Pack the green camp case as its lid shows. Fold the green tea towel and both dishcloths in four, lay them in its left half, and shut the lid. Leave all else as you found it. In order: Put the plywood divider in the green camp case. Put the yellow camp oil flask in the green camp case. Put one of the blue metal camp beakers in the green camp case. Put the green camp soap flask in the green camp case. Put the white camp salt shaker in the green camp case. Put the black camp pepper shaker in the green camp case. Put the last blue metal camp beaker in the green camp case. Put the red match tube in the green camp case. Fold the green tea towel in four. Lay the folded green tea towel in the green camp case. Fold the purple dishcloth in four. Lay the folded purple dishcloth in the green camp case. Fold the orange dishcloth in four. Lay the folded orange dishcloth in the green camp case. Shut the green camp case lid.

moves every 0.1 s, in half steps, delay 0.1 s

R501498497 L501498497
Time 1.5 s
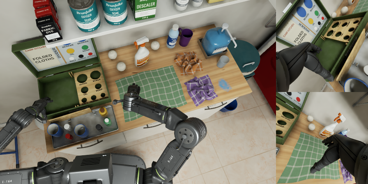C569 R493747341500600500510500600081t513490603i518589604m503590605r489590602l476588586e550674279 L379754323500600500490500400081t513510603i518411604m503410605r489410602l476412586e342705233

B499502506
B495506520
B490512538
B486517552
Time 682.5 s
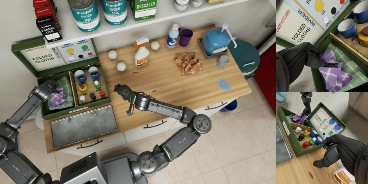C569 R477753345473594523429465561053t512506604i518572606m504572605r490572602l477572592e576728296 L380764357496600496525497403000t511469606i518457606m501457607r489462602l477460592e352717268

L493522523489502487500
L492522521487502487500
L492522521487502487500
L492520520490502489500
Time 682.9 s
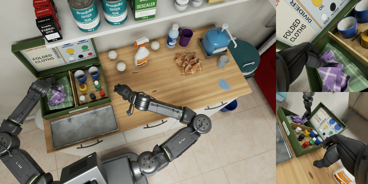C569 R477753345473594523429465561053t512506604i518572606m504572605r490572602l477572592e576728296 L379769361504599489523488403000t511469606i518457606m501457607r489462602l477460592e356720272

L495518516492502490500
L496514512493500492500
L496510508
L497504503497500497500
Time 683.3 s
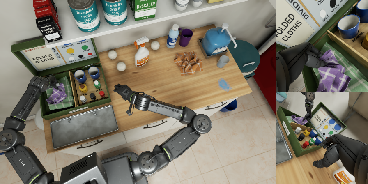C569 R477753345473594523429465561053t512506604i518572606m504572605r490572602l477572592e576728296 L378772365510598482521481404000t511469606i518457606m501457607r489462602l477460592e359722276

L500500500
hold
hold
hold
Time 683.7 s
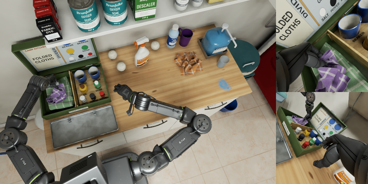C569 R477753345473594523429465561053t512506604i518572606m504572605r490572602l477572592e576728296 L377773366511597481520479404000t511469606i518457606m501457607r489462602l477460592e360723277

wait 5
L501502502
L500506506498502501500
L499512511496504499500
L498514513496506499500
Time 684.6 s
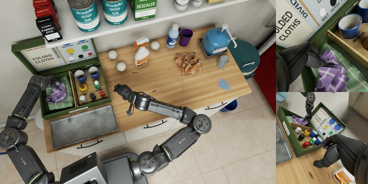C569 R477753345473594523429465561053t512506604i518572606m504572605r490572602l477572592e576728296 L377774366511597481520479404000t511469606i518457606m501457607r489462602l477460592e361723278

L499516515496506499500
L499516515496506499500
L499516515496506499500
L499516515496506501500
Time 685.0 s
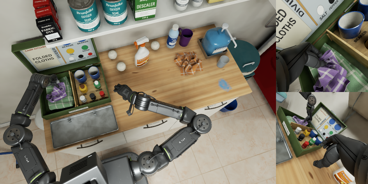C569 R477753345473594523429465561053t512506604i518572606m504572605r490572602l477572592e576728296 L377776369511597477517476404000t511469606i518457606m501457607r489462602l477460592e365725282

L497516516496504501500
L496516514496504501500
L498514513496504501500
L499512511
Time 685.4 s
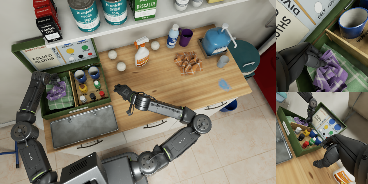C569 R477753345473594523429465561053t512506604i518572606m504572605r490572602l477572592e576728296 L377779372510596474514473405000t511469606i518457606m501457607r489462602l477460592e371727286

L498510507499502503500
L499508503
L500504500
L499500498500500500500
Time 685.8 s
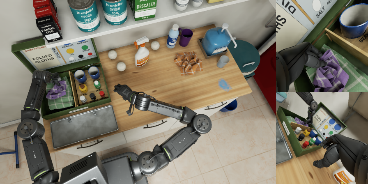C569 R477753345473594523429465561053t512506604i518572606m504572605r490572602l477572592e576728296 L376782374509596472512471405000t511469606i518457606m501457607r489462602l477460592e376729289

hold
hold
hold
hold
hold
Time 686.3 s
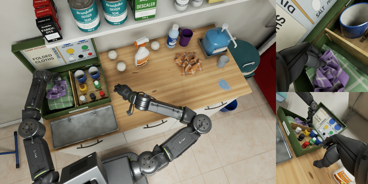C569 R477753345473594523429465561053t512506604i518572606m504572605r490572602l477572592e576728296 L376782375509596472512471405000t511469606i518457606m501457607r489462602l477460592e377729289

hold
L498498494
hold
hold
L501498496
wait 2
Lt504474489i498514494m503508496r500499500l500499500
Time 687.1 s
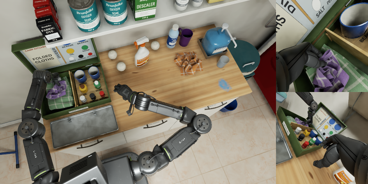C569 R477753345473594523429465561053t512506604i518572606m504572605r490572602l477572592e576728296 L376782374509596472512471405000t511469606i518457606m501457607r489462602l477460592e377729289

Lt502486494i499505497m502501497r500493501l499494501
Lt501500498i499493500m501492499r500489501l499488500
Lt500506499i498488500m501489499r500487500l499486500
Lt501507500i499490499m501491499l500491500
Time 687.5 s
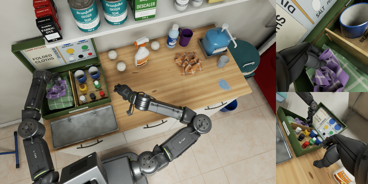C569 R477753345473594523429465561053t512506604i518572606m504572605r490572602l477572592e576728296 L376782374509596472512471405004t512469604i518453606m502452606r489454603l476452592e377729289

Lm501495499r500494499l500494500
Lt500502500i499499500m500499500l501498500
Lm500501500
hold
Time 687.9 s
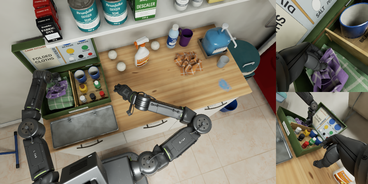C569 R477753345473594523429465561053t512506604i518572606m504572605r490572602l477572592e576728296 L376782374509596472512471405017t513475604i517445605m503445605r489446602l476445592e377729289

Li500501500
L499498496
L496496495
L494492496
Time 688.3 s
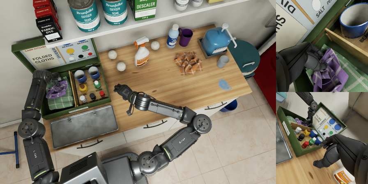C569 R477753345473594523429465561053t512506604i518572606m504572605r490572602l477572592e576728296 L376782374509596472512471405016t513475604i517447605m503446605r489446602l477445592e377729289

L492490496
L493490498
L495490497
L495492497
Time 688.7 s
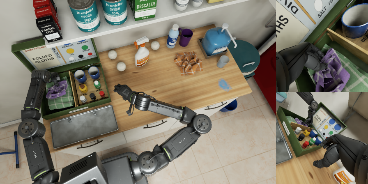C569 R477753345473594523429465561053t512506604i518572606m504572605r490572602l477572592e576728296 L375780375509596472512471405016t513475604i517447605m503446605r489446602l477445592e377729290

L497492497
L497494497
hold
hold
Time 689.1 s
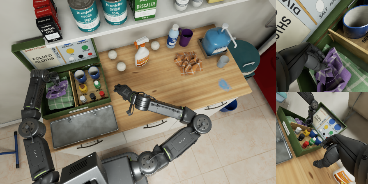C569 R477753345473594523429465561053t512506604i518572606m504572605r490572602l477572592e576728296 L374779375509596472512471405016t513475604i517447605m503446605r489446602l477445592e378728290

hold
hold
hold
hold
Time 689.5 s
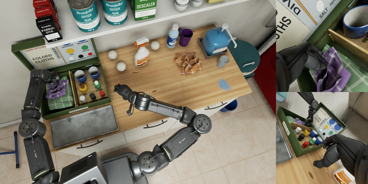C569 R477753345473594523429465561053t512506604i518572606m504572605r490572602l477572592e576728296 L374779375509596472512471405016t513475604i517447605m503446605r489446602l477445592e378728290

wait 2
L499488492503500501500t500503500i500497500m500497500r500497500l500497500
L501478489505500503500t500506500i500494500m500494500r500494500l500493500
Re501500502 L503468482509500503500e453478473
L503464478514498504500e444472464
L507464470516496505500e437474455
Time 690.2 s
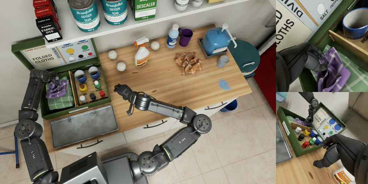C569 R477753345473594523429465561053t512506604i518572606m504572605r490572602l477572592e576728296 L375777374507596475513474404025t513480604i517442605m503442605r489441602l477439592e373726287

L509470463519494506500e438476451
L512476458519494506500e441478448
L512486454519494506500e445488447
L513492451519494506500e453488452
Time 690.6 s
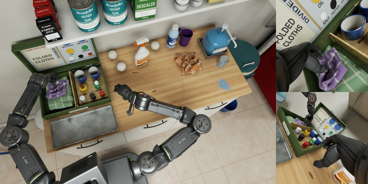C569 R477753345473594523429465561053t512506604i518572606m504572605r490572602l477572592e576729296 L376771369504599486517485402028t513481604i517441605m503440605r489440602l477438592e361721279

L513500451518494505500e457496453
L513506456516494503500
L511508463513496502500
L509508470511496503500
